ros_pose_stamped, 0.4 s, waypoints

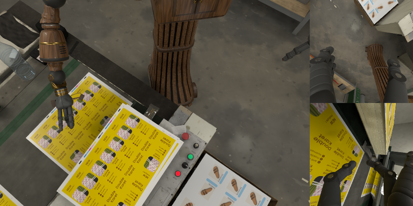R 464 -620 117, 84 9 -53, 53 6 85, 25, tips 0 -22 145, 23 102 129, 0 20 147, -23 103 129. L 436 370 442, 0 0 -100, 0 -100 0, 126, tips 0 76 145, 23 -74 147, 0 -74 147, -23 -74 147. Camera 857 -283 1258, -36 6 -93, 15 99 0
right_pose: {position: {x: 0.4642, y: -0.6196, z: 0.1170}, orientation: {x: 0.583, y: 0.651, z: 0.361, w: 0.325}}
right_gripper: {position: 0.0247}
right_thumb: {thumb_x: 0.0000, thumb_y: -0.0221, thumb_z: 0.1451}
right_index: {index_x: 0.0230, index_y: 0.1023, index_z: 0.1294}
right_middle: {middle_x: 0.0000, middle_y: 0.0203, middle_z: 0.1465}
right_ring: {ring_x: -0.0230, ring_y: 0.1026, ring_z: 0.1292}
left_pose: {position: {x: 0.4356, y: 0.3698, z: 0.4422}, orientation: {x: -1.000, y: 0.000, z: 0.000, w: 0.000}}
left_gripper: {position: 0.1261}
left_thumb: {thumb_x: 0.0000, thumb_y: 0.0758, thumb_z: 0.1449}
left_index: {index_x: 0.0230, index_y: -0.0741, index_z: 0.1465}
left_middle: {middle_x: 0.0000, middle_y: -0.0741, middle_z: 0.1465}
left_ring: {ring_x: -0.0230, ring_y: -0.0741, ring_z: 0.1465}

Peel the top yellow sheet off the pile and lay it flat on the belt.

right_pose: {position: {x: 0.5149, y: -0.5539, z: 0.1498}, orientation: {x: 0.609, y: 0.629, z: 0.347, w: 0.336}}
right_thumb: {thumb_x: 0.0000, thumb_y: -0.0223, thumb_z: 0.1450}
right_index: {index_x: 0.0230, index_y: 0.1022, index_z: 0.1296}
right_middle: {middle_x: 0.0000, middle_y: 0.0204, middle_z: 0.1464}
right_ring: {ring_x: -0.0230, ring_y: 0.1022, ring_z: 0.1295}
left_pose: {position: {x: 0.4357, y: 0.3703, z: 0.4424}, orientation: {x: -1.000, y: 0.000, z: 0.000, w: 0.000}}
